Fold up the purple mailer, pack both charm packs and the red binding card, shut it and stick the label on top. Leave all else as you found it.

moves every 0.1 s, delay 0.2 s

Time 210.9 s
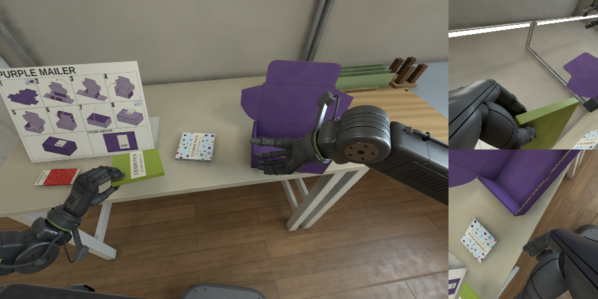C550 R517590323406526523531593522081t513490603i518588605m504589605r489590602l477586587e613576271 L436611316554546571472589464009t513471603i515449605m503450605r490452601l477452592e369556252 E505550

L521530503i499522489r501505498
L512542503500503500500
L506545502t502473488
L503538500t502473487i498520490
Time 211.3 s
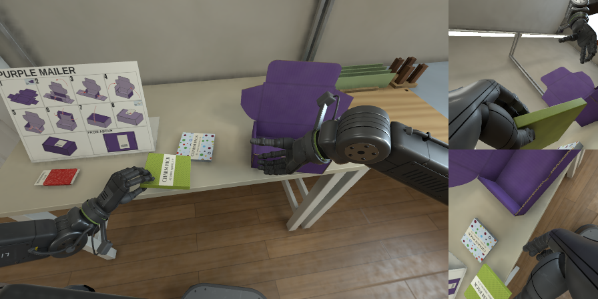C550 R517590322406526523531593522081t513490603i518588605m504589605r489590602l477586587e613576271 L448619318563547562467588467009t511471603i518450605m503450605r489450602l477452592e370568255 E505550

L502530500
L502525500
L502522501
L502519501
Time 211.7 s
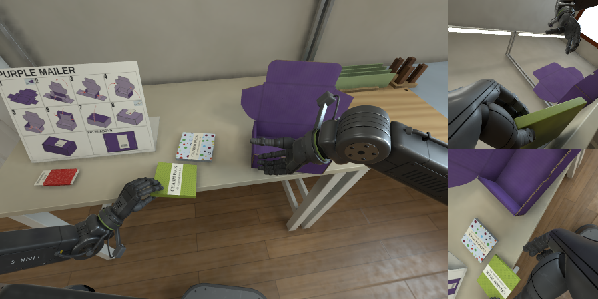C550 R517590322406526523531593522081t513490603i518588605m504589605r489590602l477586587e613576271 L449632318563546562467589468010t511472603i516450605m503450605r490450602l477452592e374578257 E505550

L502515501
L501512500t503471487i501521489m501508496r500504498
L501508500
L501506500
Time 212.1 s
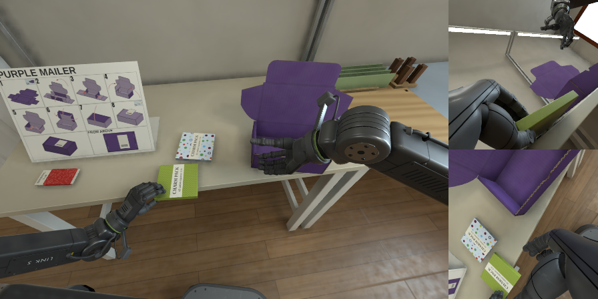C550 R517590323406526523531592522081t513490603i518588605m504589605r489590602l477586587e613576271 L450638319564544563468590469011t511473603i515449605m503449604r490451602l477452592e376583258 E505550

Li499521491m500509497r500503499
hold
hold
L500501504
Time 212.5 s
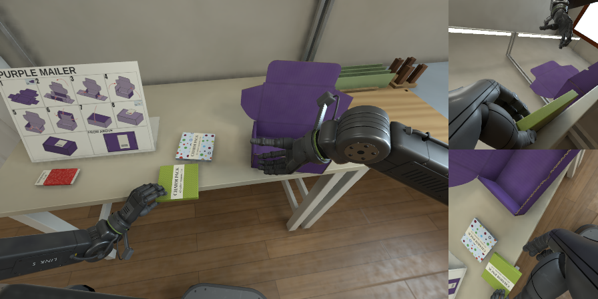C550 R517590323406526523531593522081t513490603i518588605m504589605r489590602l477586587e613576271 L450639319564544563469590470012t512473603i518449605m504448604r489450601l477452592e376585258 E505550

L500500507t502478491i499517493m500507497r500503499
Lt500492498i500506498m500503499r500501500
L500501503t500501500i500499500m500499500r500499500l500499500
Lt500501500i500499500l500498500
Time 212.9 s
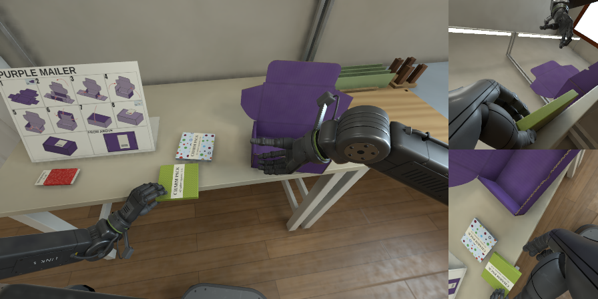C550 R517590323406526523531593522081t513490603i518588605m504589605r489590602l477586587e613576271 L450639321564544563468590470012t512473603i518449605m504448604r489450601l477452592e376585259 E505550

L500500500t500501500i500498500m500498500r500498500l500497500
Lt500501499i500498500m500497500r500497500l500497500
Lt500504500i500493500m500493500r500492500l500493500
Lt501508500i500489500m500491501r500489500l498486500
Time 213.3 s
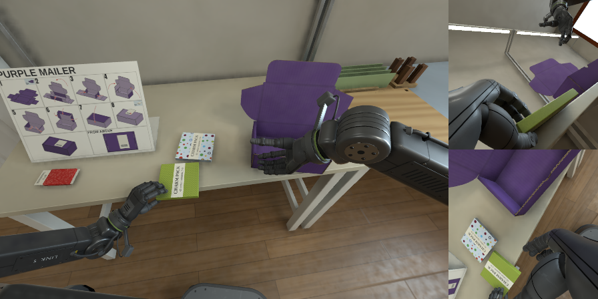C550 R517590322406526523531593522081t513490603i518588605m504589605r489590602l477586587e613576271 L450640321563546562467589468018t511476604i518447605m504446604r489448601l477450592e376584259 E505550

Lt501510501i500491500m500493501l499487500
Lt501507501i500496500l500491500
L500499499t501502500r500498501
hold
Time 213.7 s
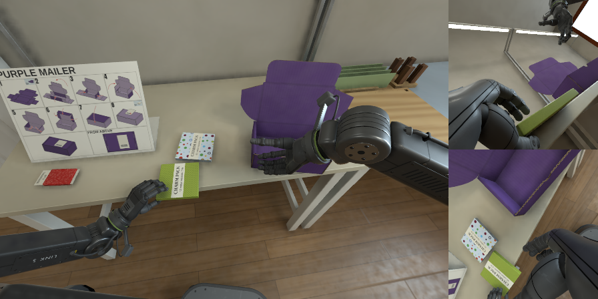C550 R517590322406525523531593522081t513490603i518588605m504589605r489590602l477586587e613576271 L450640321563547562467588467035t512485604i518437605m504438605r489437602l476436592e376584258 E505550

Lt501500500i499499500m500498500r500498500l500498500
Lt500501500
L499499498
L495499494i500499500
R498500499 L489499488t500503500i500497500m500497500r500497500l500497500
R486502502500498500500 L482498480
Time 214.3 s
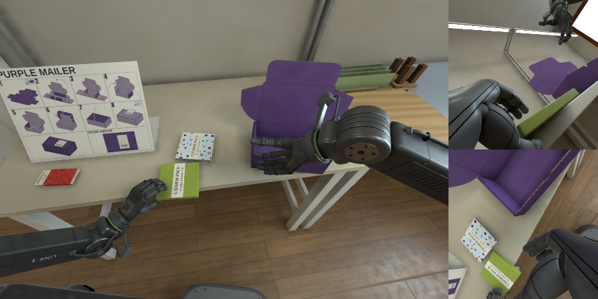C550 R517590322406525523531593522081t513490603i518588605m504589605r489590602l477586587e613576270 L448640320563547562467588467038t513486604i517436605m504435605r489435602l477433592e376583258 E505550

R471505506500497500500 L480494476497499499500i500497500
R452508511500495500500 L498482480484493491500t500507500i500493500m500493500r500493500l500494500
R440511514500494500500 L519471488469487483500t500512500i500488500m500488500r500488500l500490498
R433513516501493500500 L531464502457482476500t500516500i500484500m500484500r500485500l500488496
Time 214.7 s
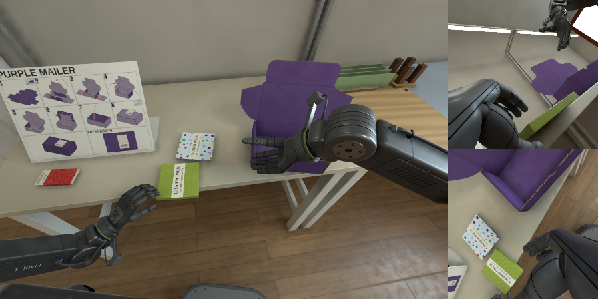C550 R508591325405526520530593523081t513490603i518588605m504589605r489590602l477586587e606579278 L444638314563549561469587462046t513490604i517432605m504432605r489431602l477429592e373577255 E505550

R431515516501493500500e441513541 L528465513453480474500t500517499i500484499m500484500r501487500l500490496
R431518515501493500500e440511535 L521468523452479473500m500489500l500493497
R433521514501493500500e442508529 L514472529452479473500r500494500l500494497
R446523511501494500500e452510519 L508474532453480472500r500496500l499495497
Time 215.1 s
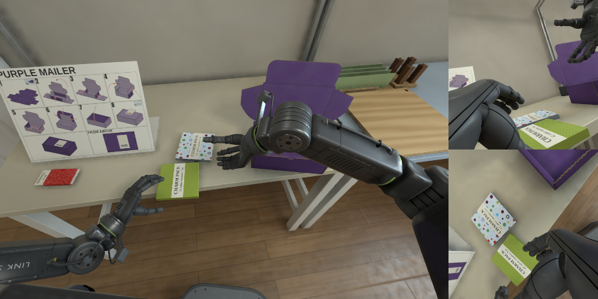C550 R482598331404526511528592526081t513490603i518588605m504589605r489590602l477586587e587584292 L453625318567560545511552415081t513510603i517412604m504412605r490414602l477416588e371570255 E505550

R462522507 L505475533453480472500
R480515503 L501477532453480471500
R493507501 L499478529453480471500
L495479525453481470500
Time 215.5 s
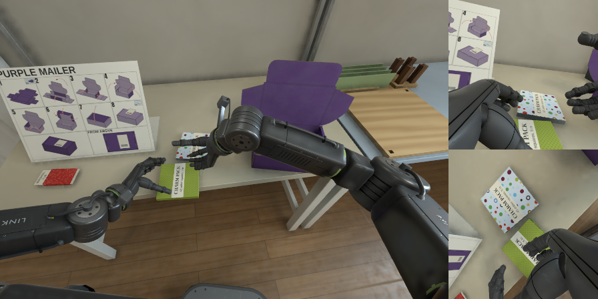C550 R469604333404526506526592528081t513490603i518588605m504589605r489590602l477586587e573587297 L455618328576557531538499408081t513510603i517412604m504411605r490411602l477415587e371566258 E505550

R501500499500500500500 L492479520453481470500
L489478512453482469500
L487478502454483470500
L487479492460486474500
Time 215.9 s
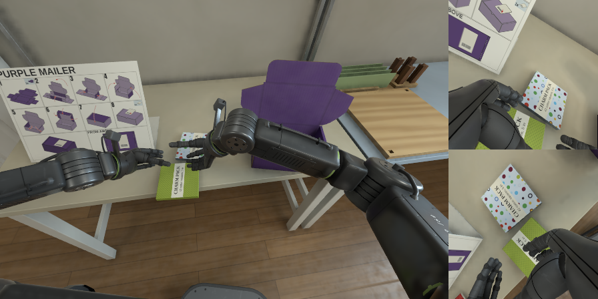C550 R469604333404526507526592528081t513490603i518588605m504589605r489590602l477586587e573587297 L453611336588542521545437437081t513510603i517412604m504411605r490411602l477415587e371562261 E505550

L489483484469489480500
L493489486481493489500
L497495491491497495500
hold
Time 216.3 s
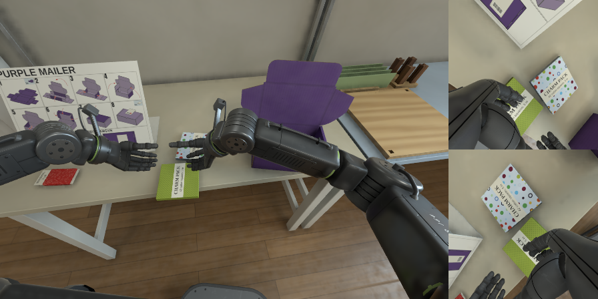C550 R469604333404526507526592528081t513490603i518588605m504589605r489590602l477586587e573587297 L449604333594526522531409474081t513510603i517412604m504411605r490411602l477415587e370557258 E505550

hold
hold
hold
hold
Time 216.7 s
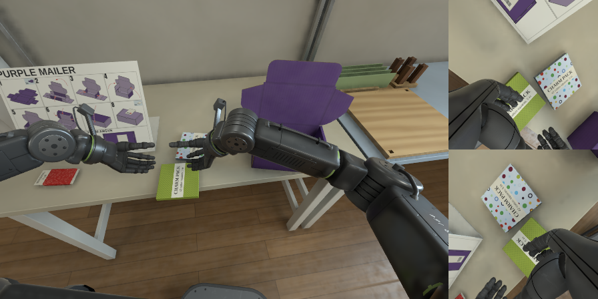C550 R469604333404526507526592528081t513490603i518588605m504589605r489590602l477586587e573587297 L448604332594525521530408476081t513510603i517412604m504411605r490411602l477415587e370557257 E505550

L501500498
R502499499 L501501498
hold
hold
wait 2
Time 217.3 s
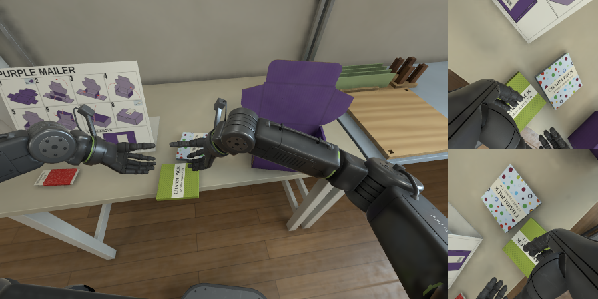C550 R469604333404526507526592528081t513490603i518588605m504589605r489590602l477586587e573587297 L448604332594525521530408476081t513510603i517412604m504411605r490411602l477415587e370557257 E505550

Lt509493502i502494498m500497500r500499500
Lt534471500i505481490m500485497r498493498l498496498
Lt547444486i508474483m501470489r496480491l493491494
Lt537429471i509473477m501464480r493476487l489486489
Lt515441470i507482482r493474480l487484484
Lt500464477m501487488r495483483l489490488
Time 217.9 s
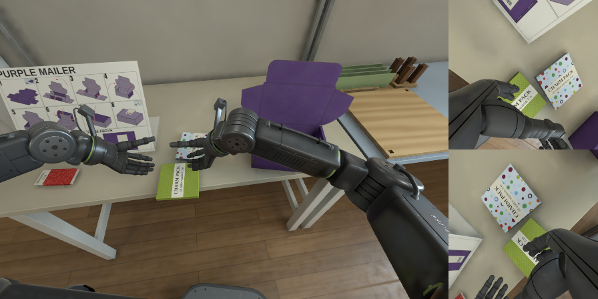C550 R469604333404526507526592528081t513490603i518588605m504589605r489590602l477586587e573587297 L448604332594525521530408476065t559463595i525388591m504383596r486393595l471408583e370557257 E505550

Lt498487490i502495493m500494493r497490489l492496493
Lt497494496l495497495
Lt497498500
Rt509507502i501507497m500503500 Lt498498500
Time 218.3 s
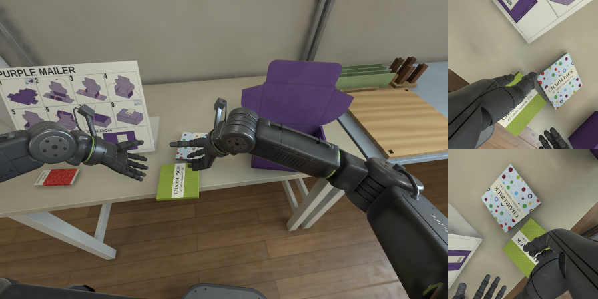C550 R469604333404526507526592528081t513490603i518588605m504589605r489590602l477586587e573587297 L448604332594525521530408476042t560429573i528380582m505369583r481376578l460399573e370557257 E505550

Rt534529500i504517492m500512498r499507497l498503498
Rt548556486i508528481m500531489r496519491l493507495
Rt537571470i509527479m501534483r494525486l489511491
Rt516557471i507518484m501529480r493523483l486515485
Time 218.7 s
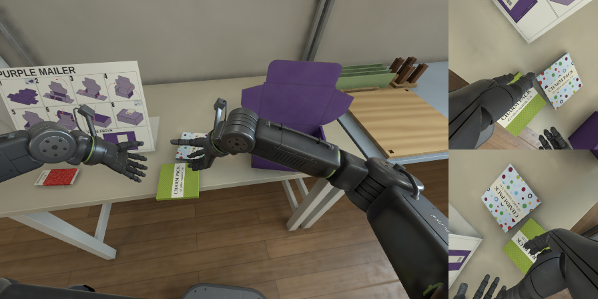C550 R469604333404526507526592528076t544513604i521602598m504602603r488597600l475587586e573587297 L448604332594525521530408476040t558427573i529379581m505368582r480376578l459396569e370557257 E505550

Rt499533481r495517485l489511488
Rt498513490i502507492m500507492r497510489l492507492
Rt496507496i501505493l495504494
Rl497504494
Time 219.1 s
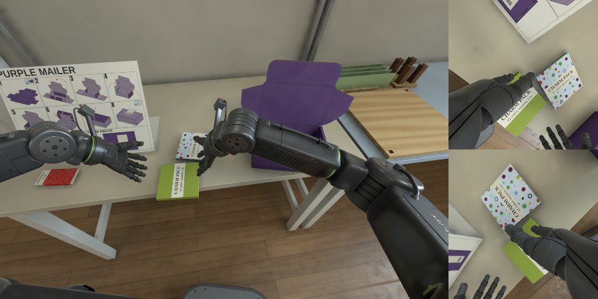C550 R469604333404526507526592528043t560570575i528618584m505631583r481622581l462600575e573587297 L448604332594525521530408476040t558427573i529379581m505368582r480376578l459396568e370557257 E505550

R502503498 L504503499
R504508498 L507508499
R505512498 L509511500499501500500
R505514499500501500500 L509514500
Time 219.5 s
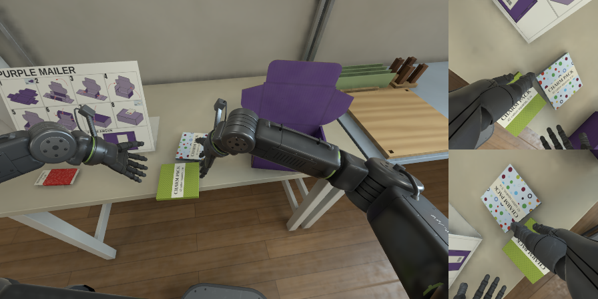C550 R469605333404526507526592528040t558573573i528620581m504632582r481624579l459604569e573588297 L449606332594525521530408476040t558427573i529379581m505368582r480376578l459396568e370558258 E505550

R503521499 L507520500
R501528499 L505528499
R499530499 L503530499
R499526499 L503527499
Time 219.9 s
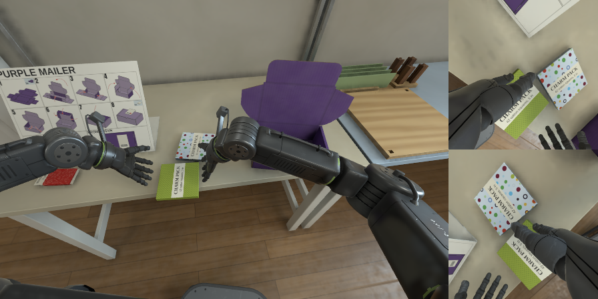C550 R470612333404526507527592527040t558574573i528620581m504632582r481624579l459604569e574592294 L452612332595525520530407477040t558427573i529379581m505368582r480376578l459396568e371562261 E505550

R499518499 L503517499
R497509498 L505509499
R494503498 L507502499
R492501498e492498504 L510501499e503503507
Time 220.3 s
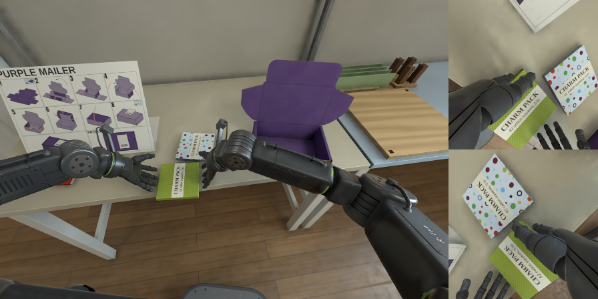C550 R469620333404526507527592528040t558574573i528620581m505632582r481624579l459604569e573595293 L453620332594526520530408477040t558427573i529379581m505368582r480376578l459396568e372565262 E505550

R491501499 L510500500
R493501500 L509500501
R496501499
R497499499m497499502 L504499500
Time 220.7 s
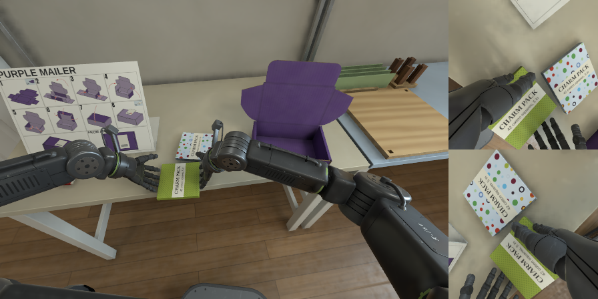C550 R467620333404527508528592528040t558574573i528620581m506633581r481625578l459604569e571594294 L455620332594527520531408477041t558427573i529379581m506367581r480375578l459396568e372566264 E505550

R498493499 L503494499m498502502
R499483499 L503483499m497502503r501502502
R500461499m497498503 L503461499r501502503
R501444498r501498503 L503443498m498502504
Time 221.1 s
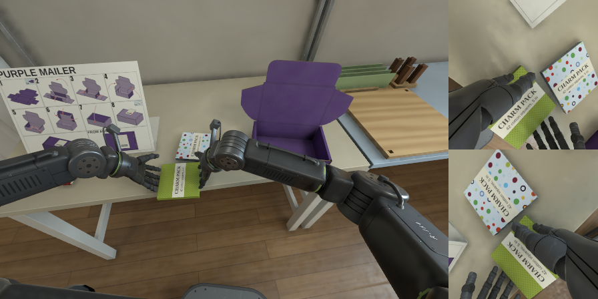C550 R466618333404527508528592528041t558574573i528620581m505633580r480626576l459604569e570594294 L455618332594527520531408477041t558427573i529379581m505367580r480374576l459396568e373566264 E505550

R503444498e501475513 L506445499m499503504r501503504
R508457499m499497504e506479509 L511458500501501499500
R523473503500501501500r501497504e519485501 L527473505500502499500r501503504
R539481508500502502500 L543482509500503499500
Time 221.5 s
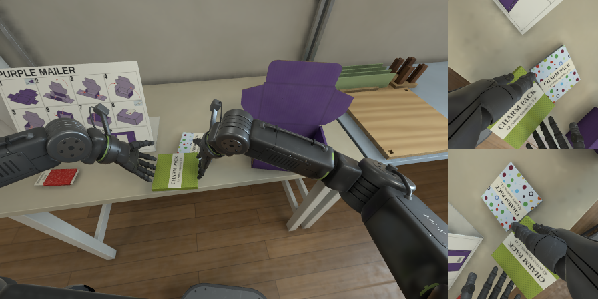C550 R468602333404527508528592527041t558574573i528620581m504633580r480626576l459604569e571586298 L456602333594527521531408477040t558427573i529379581m504368582r480375578l459396568e372561263 E505550

R558486511500503502500m500496505 L562486513500504498500
R570489513500503502500m500496505r502497504 L574489515501505498500r501502503
R578492513500504501500m500496505r502497505 L582491517501505498500m500501501e552531568
R579494514500504501500 L584493517501505499500e559525566
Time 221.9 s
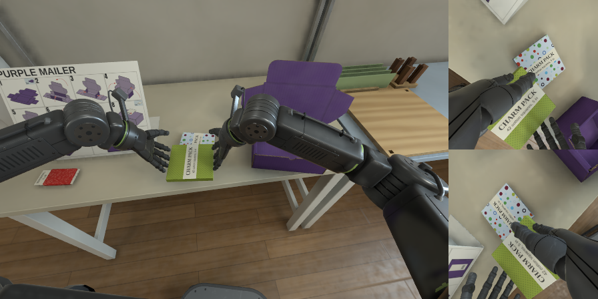C550 R485597337404527511529592526040t558574573i528620581m504633581r480625577l459604569e585583294 L473597337595527517530408476040t558427573i529379581m504368582r480375578l459396568e380570278 E505550

R576495513500504502500m500496506 L580494516500504498500
R570496513501504502500r501496505 L575496514500504498500m499500500
R566497512501503502500e535490468 L570497513500503498500r501503504
R563498511501503501500m499495506r501496505e530489470 L568498513501503499500m499501500
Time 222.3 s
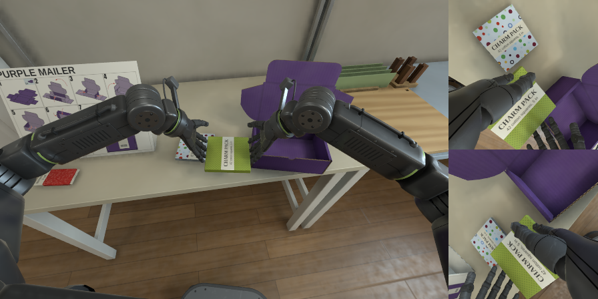C550 R511595342405527516530592525040t558574573i528620581m505633581r481625578l459604569e601580282 L499595343596527511529408474040t558427573i529379581m505368582r481375578l459396568e399577299 E505550

R562499511500503501500e526489472 L567498513501503498500m499502501
R562499511500504501500 L567499513500503498500m499502501
R562499512500504502500 L566499513500503498500m499502501r501504505
R560498512500504502500 L564499512500503498500m499501500
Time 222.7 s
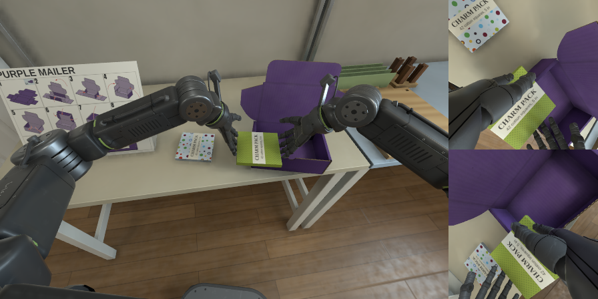C550 R533595346406527520532592524040t558574573i528620581m505632582r481624578l459604569e611576272 L522595348596527507528408473041t558427573i529379581m505368581r481375577l459396568e420579310 E505550

R551498510 L555498510501503498500m499501499e553494512
R538498507501502502500 L543498507m499500498
R521498503 L526498504m499499498r500504505
R507498501 L512497501500500498500m499499497
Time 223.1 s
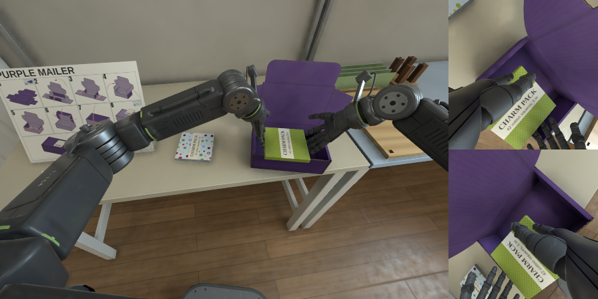C550 R552595350407527523532592522040t558574573i528620581m505632582r481624578l459604569e615574265 L541596352596527503527408472041t558427573i529379581m505368581r481375578l459396568e437577315 E505550

R499498499500500501500 Lm499499497
Lm499499496
Lm499498496r501505506
R497499502 L502499501m499498495
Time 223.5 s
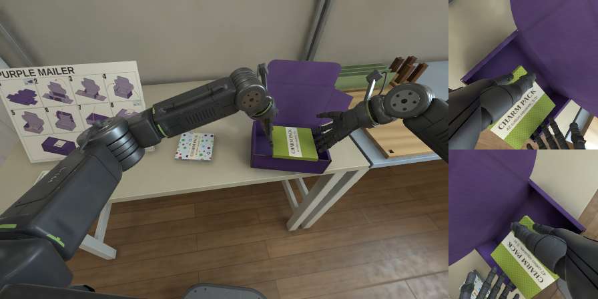C550 R555595351407527524532592522040t558574573i528620581m505632582r481624579l459604569e616574265 L544595352596527503527408471041t558427573i529379580m504367580r480375577l459396568e441577315 E505550

R499498513 L504499512m499498495
R500499525r500497504 L505499524m500498495r501506507
R501505528 L505505528m500498495
R500513523 L504513523m500498495r501506508
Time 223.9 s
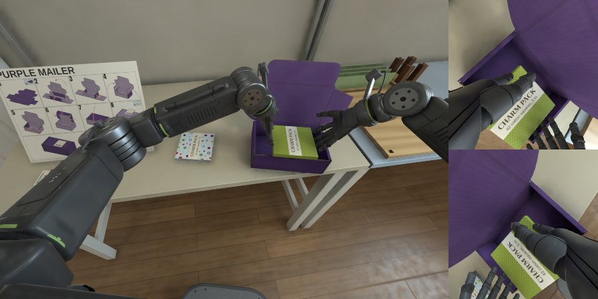C550 R556595355407527524532592522040t558574573i528620581m505632582r481624579l459604569e614574268 L545595356596527503527408472042t558427573i529379580m504366579r480375577l459396568e443576316 E505550

R498527513 L503526512m501501501r501506508
R497538505m498496505 L502538504m501502503r501507509
R497546500 L501546499m501501502
R496546499 L501546498m500501501e504521491
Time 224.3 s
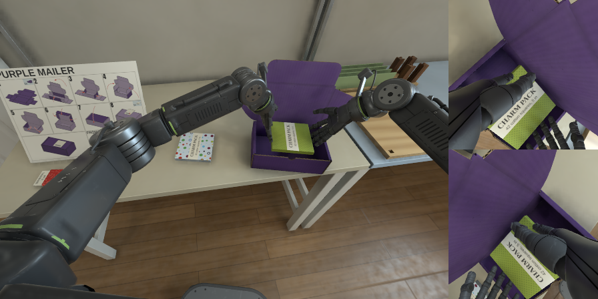C550 R557603361407527524532592522040t558574573i528621581m505632582r481624579l459604569e610578271 L546603362596527503527408472041t558427573i529379580m505367580r481375577l459396568e446579314 E505550

R495537499 L501537498m500501502
R496525499 L500525498m500502503
R496514499 L500514498r501507509
R496508498 L501507499m500503503
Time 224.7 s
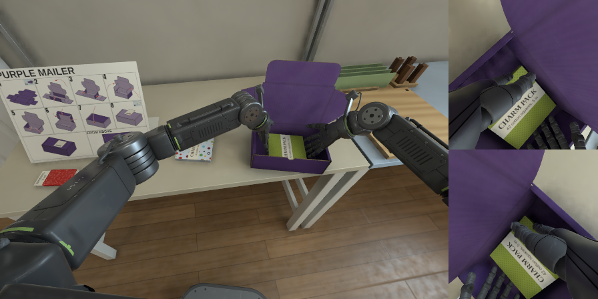C550 R557617361407527524532592522040t558574573i528621581m505632582r481624578l459604569e608583270 L546617362596527503527408472042t558427573i529378580m505367580r481375578l459396568e447585312 E505550

L501503499
R496501499 Lm500502502
R500500499 L497500499m500502502
R505500499m498496505r500497503 L493500500
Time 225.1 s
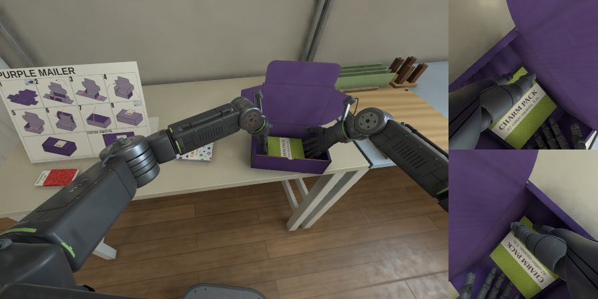C550 R557619361407527524533592522040t558574573i528621581m505632582r481624579l459604569e608584271 L545620363596527503527408471041t558427573i529378580m505369582r481377580l459396568e447586312 E505550

R507499498m498497504 L490499500r500505506
R507496498 L490496500m499501501r500504503
R504484498m499500500r500502498 L493484499m499500501r500501500
R502469499m500502497r500503497 L495469499m500498498r500497496
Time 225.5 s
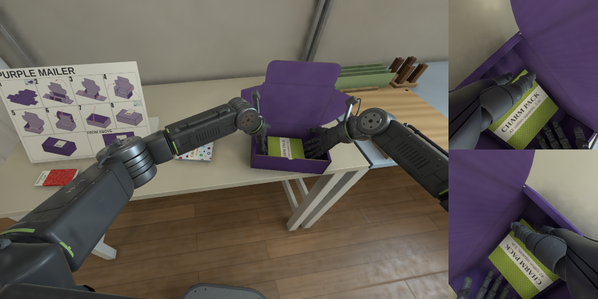C550 R560619361407526524532592522038t558574573i528621581m504628587r481621582l459604569e609584270 L543620362596526503526408472040t558427573i529378579m505371584r481381585l459396568e445587311 E505550

R502451499m501503496e507480504 L496451499r499494492
R502441499m501503496 L496442499m500498498r499493492e495472511
R502444498m501502497 L496444500
R501455498 L497455500
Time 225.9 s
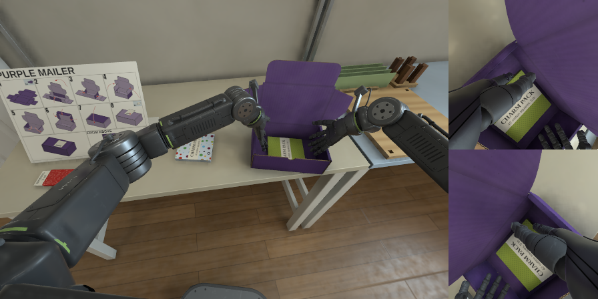C550 R561606361406526524531592522040t558574573i528621581m504631583r481624579l459604569e611578270 L542606362597526503526408472041t558427573i529378579m505369582r481379583l459396568e442581313 E505550

R500473499 L498473499500500500500
L499487499r500499499
hold
hold
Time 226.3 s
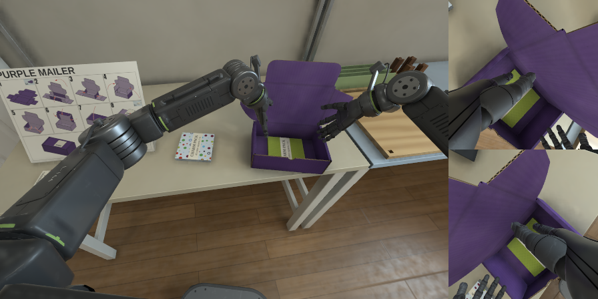C550 R562594361406526524531592522040t558574573i528621581m505632582r481624579l459604569e612574271 L541594363596526504526408472041t558427573i529378579m505368582r480376579l459396568e442575316 E505550

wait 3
R498499499 L498499499
R497499499 L497499500
hold
hold
L498499499
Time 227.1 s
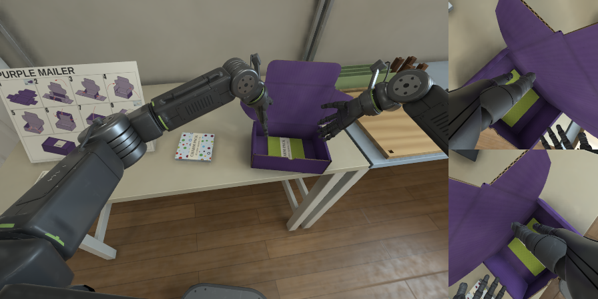C550 R561594361406525524531592522040t558574573i528621581m505632582r481624579l459604569e612574271 L541594363597526503526408472041t558427573i529378579m505368582r480376578l459396568e442575315 E505550

hold
hold
R483497497 L484500499
R466495496500499500500 L467502501
R443495497 L445504502500499500500
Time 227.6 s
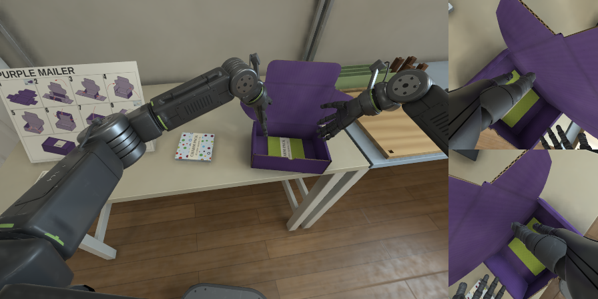C550 R560594360406525524531593522040t558574573i528621581m505632582r481624579l459604569e612574271 L540594363596526504526408472041t558427573i529378579m505368582r480376578l459396568e440575315 E505550

R429497499 L431505503
R421500501501499500500 L424506503e441505483
R420503502501499500500 L423507504500500500500e443503480
R421506503 L424508503e445501477
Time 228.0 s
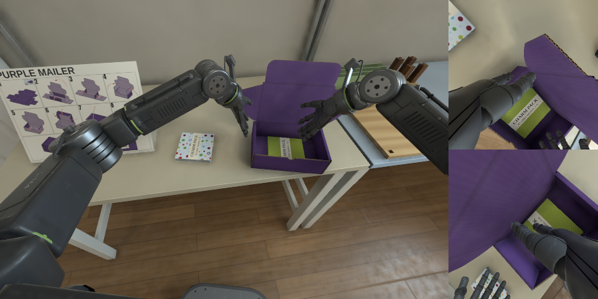C550 R539593360406526523531592523040t558574573i528621581m505632582r481624579l459604569e606576278 L519596364596526505526408472041t558427573i529378579m504368582r480376578l459396568e424578312 E505550

R421508504500499500500 L424509503500499500500e448500474
R421510505500499500500 L423510503
R421512506e449505533 L423511504
R423517507500499500500e445507529 L424513504500500500500
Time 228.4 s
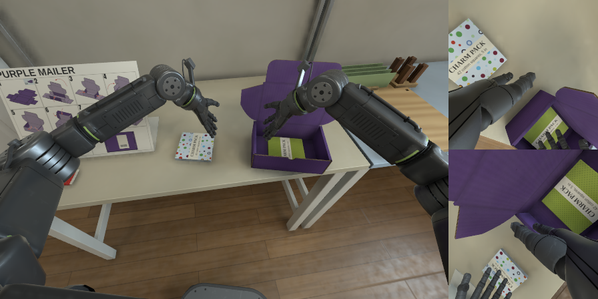C550 R511596362406526522530592523040t558574573i528621581m505632582r481624579l459604569e593579290 L493599366596526506527408472041t558427573i529378579m504368582r480376578l459396568e405578303 E505550

R427521508e444506525 L427515503
R443525508 L440517502501499500500
R461525506501500500500 L456517501
R481518504 L476512500
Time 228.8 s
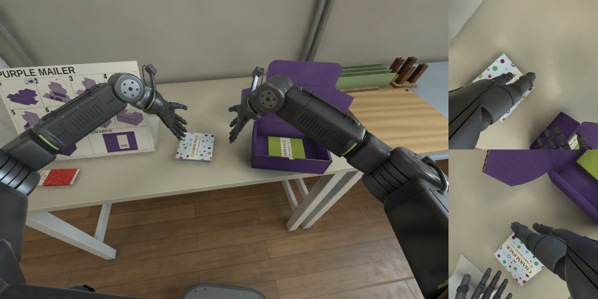C550 R486603365405526520530592524040t558574573i528621581m505632582r481624579l459604569e575581299 L468604367596526507526408472041t558427573i529378579m504368582r480376578l459396568e393578293 E505550

hold
R501503500
hold
hold
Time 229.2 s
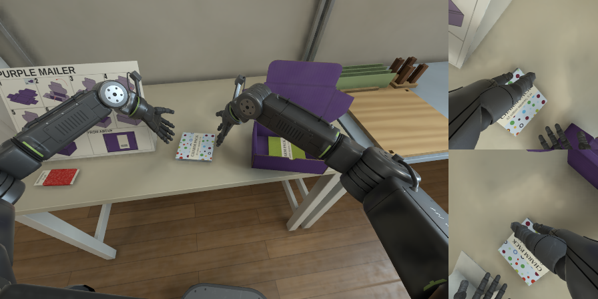C550 R481607366405525520530592524040t558574573i528621581m505632582r481624579l459604569e570583300 L462607368596525507526408472041t558427573i529378579m504368582r480376578l459396568e391578290 E505550

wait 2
R502499499 L502499499
R504499499 L503499499
L503499499
hold
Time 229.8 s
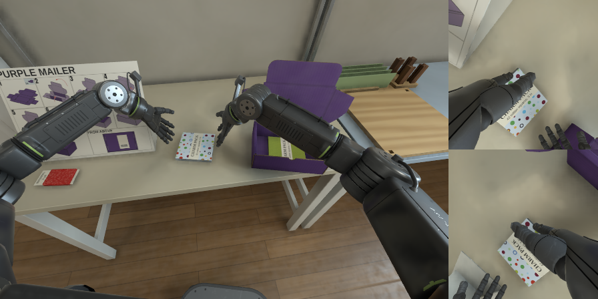C550 R481608366405525520530592524040t558574573i528621581m505632582r481624579l459604569e570583300 L462607368596526507527408472041t558427573i529378579m504368582r480376578l459396568e391578290 E505550

hold
hold
R498515501499500500500 L501515500499501500500
R495529502499501499500 L500529502
R495535502 L501536502
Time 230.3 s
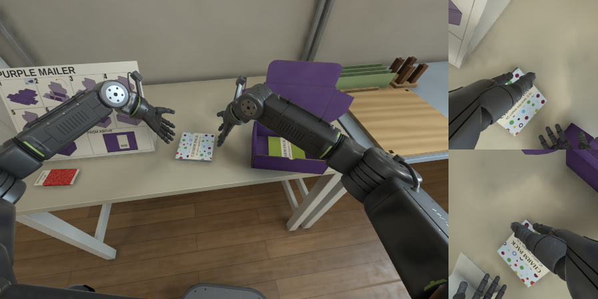C550 R482608367405525520530592524040t558574573i528621581m505632582r481624579l459604569e570584300 L462608368596526507527408472041t558427573i529378579m504368582r480376578l459396568e391579290 E505550

R496529501 L501529501
R498518499 L503518499
R498509498 L505508498
R495502498 L507502498
